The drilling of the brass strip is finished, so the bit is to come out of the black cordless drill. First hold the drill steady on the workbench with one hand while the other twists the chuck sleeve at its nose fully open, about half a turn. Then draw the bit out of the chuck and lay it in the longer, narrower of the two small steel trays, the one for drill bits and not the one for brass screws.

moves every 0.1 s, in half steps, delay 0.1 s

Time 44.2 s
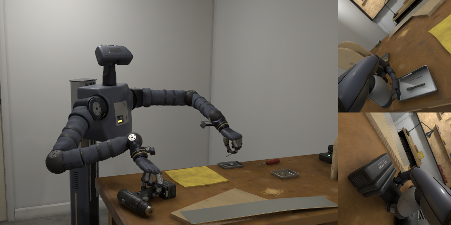C510 R484646622491593465579485440039t516518624i524572625m506573625r490543556l478542551e391624644 L581640734521596483449526582000t518462606i520449608m506456565r490458558l478459553e533586837

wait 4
Rt503525494i498488497m500489497 L502502499t501495498i500503499
Rt500499500i500499500m500499500 L505508496
R498496501t500499500i500501500m500501500 L506520495
Rt500498500i500502500m500502500 L506530495
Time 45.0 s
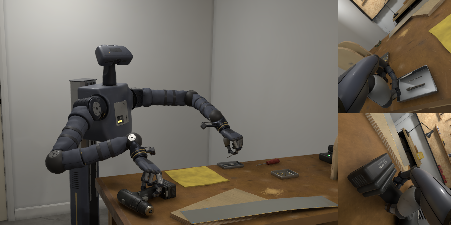C510 R484646622492593465579484440043t516516625i524573625m507574625r490543556l478542551e391624644 L582641733521596483449525582000t518461606i519449608m506456565r490458558l478459553e533586836

Rt500498500i500503500m500503500 L505534496
R500498500t500493499i500508500m500508500r500499502l500499501 L503532496
Rt499486499i500516500m500515500r500498506l500499503 L502528499
R500500500t499489500i500512500m500512500r500498506 L500522500
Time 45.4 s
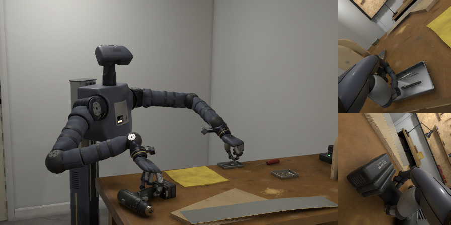C510 R484646622492593465579484440054t516511624i524580625m507581625r490542557l478541552e391624644 L583648732521596483449525582000t518461606i519449608m506456565r490458558l478459553e533590834

Rt499495500m500506500r500498504l501499505 L500514500
Rr500500504 L500506500
Rl500500503 L500502500
Rt500501500r500501503l500500502
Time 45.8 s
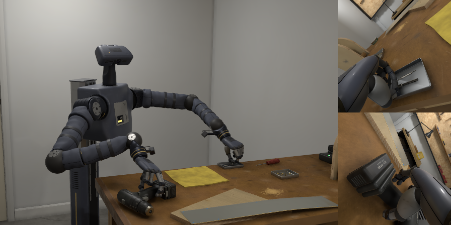C510 R484646622492593465579484440071t515504624i524589625m507590625r490540563l479540557e391624644 L583651732521596483449525582000t518461606i519449608m506456565r490458558l478459553e533592833

Ri499500500r500500502
hold
Rl501500501
hold
Rl500499501
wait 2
Lt500498499i500502499
Rl501500500 Lt500499500i500501500
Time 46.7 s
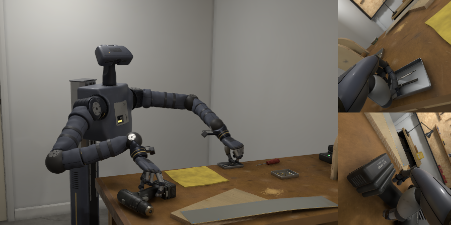C510 R484646622492593465579484440070t515504624i523589625m507590625r490540566l478539560e391624644 L583651732521596483449525582000t518461606i519449608m506456565r490458558l478459553e533592833

Lt500502500i500498500
Lt500503500i500497500
Lt500505500i499496500
Lt500509501i499491500m500500502r500500502l500500502
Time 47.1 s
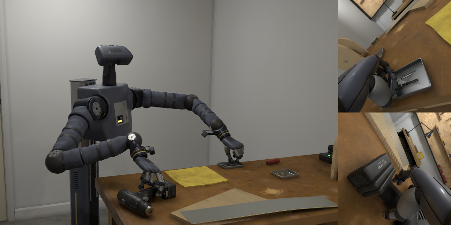C510 R484646622492593465579484440070t515504624i523589625m507590625r490540566l479539560e391624644 L583651732521596483449526582000t518463606i519447608m506456565r490458558l478459553e533592833

Lt500509502m500499504r500501504l500501504
Lt500508502m500499504
Lt500506500m500500506r500500503l500500503
Lr500500502l500500502
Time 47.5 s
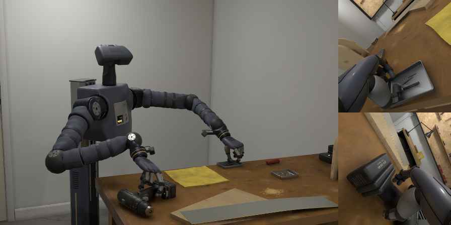C510 R484646622492593465579484440070t515504624i523589625m507590625r490540566l479539560e391624644 L583650732521596483449525582009t517470607i518439608m506455569r490459562l478460556e533592833

R501496502 L499502503i500500499m500500502r500500502
R502488504 L499492503t500501499m500500502r500500502l501500501
R502470508 L499472503499500498500t499512499i499489499r500500502l501500501
R500452513 L495450503t497515504i497482501
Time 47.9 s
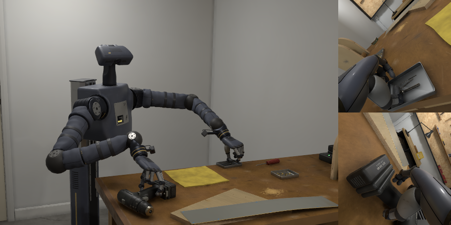C510 R484644622492593465579484440070t515504624i523589625m507590625r490540566l479539560e391624644 L583649732521596483448525582012t517474606i518438608m506456573r490459564l478460558e533591834

R497434521 L486434509t498511502m500501501
R495416531 L475418516t499504501r500501501l500501501
R491412537 L466418522
R487420542 L464426526
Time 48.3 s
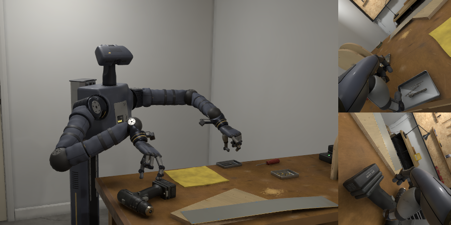C510 R484629627492593465579484440070t515504624i523589625m507590625r490540566l479539560e396621642 L579634734522596483449526582033t515486608i516421609m506456574r490460566l478461559e533585838

R486440535e527480487 L466446522
R489462523e515478489 L475466516
R494480512e507482492 L486482509
hold
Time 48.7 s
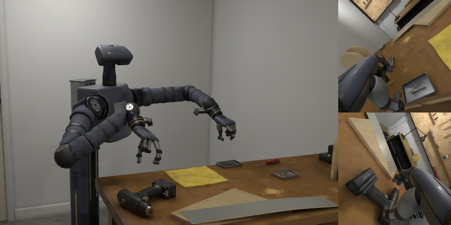C510 R481617634492593464579484440070t515504624i523589625m507590625r490540566l479539560e401617639 L573624739522596483449526582032t516486608i516421609m506456574r490460566l478461559e530580845

hold
R500500500
hold
hold
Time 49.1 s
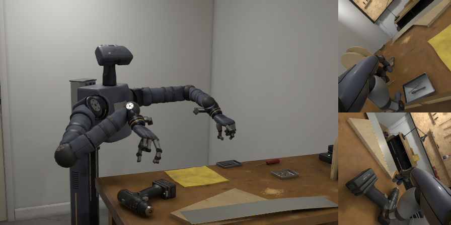C510 R481617634492593465579484440070t515504624i523589625m507590625r490540566l479539560e402616639 L573623739521596483449526582032t516486608i516421609m506456574r490460566l478461559e530579845

hold
hold
hold
hold
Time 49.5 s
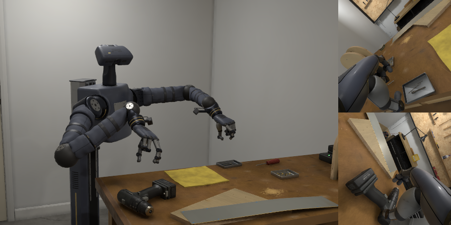C510 R481617634492593465579484440070t515504624i523589625m507590625r490540566l479539560e402616639 L573623739521596483449526582032t516486608i516421609m506456574r490460566l478461559e530579845

hold
hold
hold
hold
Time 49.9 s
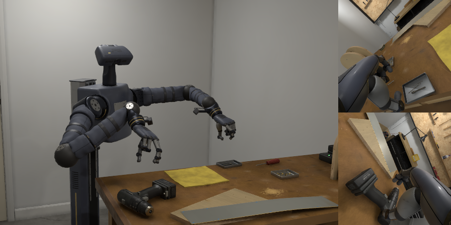C510 R481617634492593465579484440070t515504624i523589625m507590625r490540566l479539560e402616639 L573623739521596483449526582032t516486608i516421609m506456574r490460566l478461559e530579845

hold
hold
hold
hold
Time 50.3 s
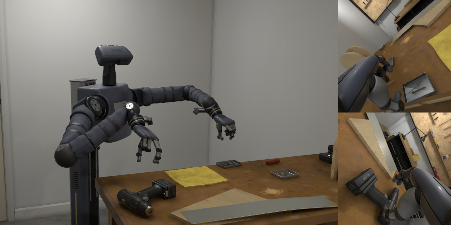C510 R481617634492593465579484440070t515504624i523589625m507590625r490540566l479539560e402616639 L573623739521596483449526582032t516486608i516421609m506456574r490460566l478461559e530579845

hold
hold
hold
hold
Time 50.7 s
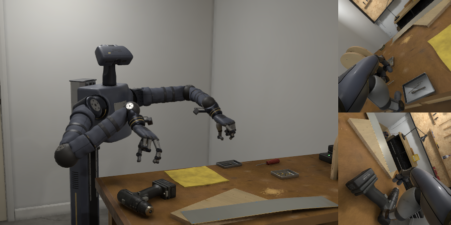C510 R481617634492593465579484440070t515504624i523589625m507590625r490540566l479539560e402616639 L573623739521596483449526582032t516486608i516421609m506456574r490460566l478461559e530579845

hold
hold
hold
hold
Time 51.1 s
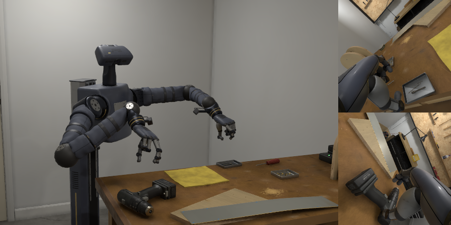C510 R481617634492593465579484440070t515504624i523589625m507590625r490540566l479539560e402616639 L573623739521596483449526582032t516486608i516421609m506456574r490460566l478461559e530579845

done
